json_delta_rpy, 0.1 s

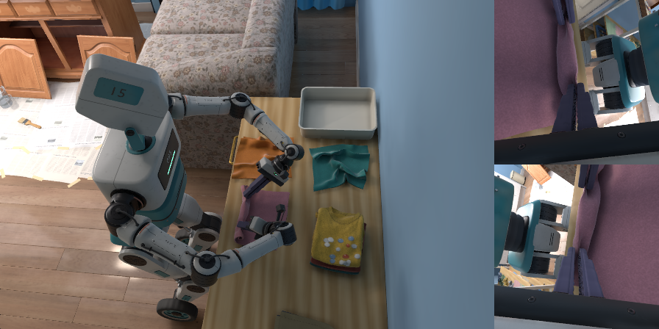R 372 -70 43, -70 39 -59, 64 0 -77, 7. L 372 70 43, -71 -39 -59, -64 0 77, 4. Base. Camera 666 -845 1493, -17 58 -79, 98 14 -11

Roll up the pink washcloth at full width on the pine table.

{"right": {"position": {"x": 1.2, "y": -0.6, "z": 1.0}, "rotation": {"roll": 0.2, "pitch": 0.4, "yaw": 0.0}}, "left": {"position": {"x": 0.4, "y": 0.7, "z": 1.8}, "rotation": {"roll": 0.2, "pitch": 0.4, "yaw": 0.0}, "grip": 0.04}}
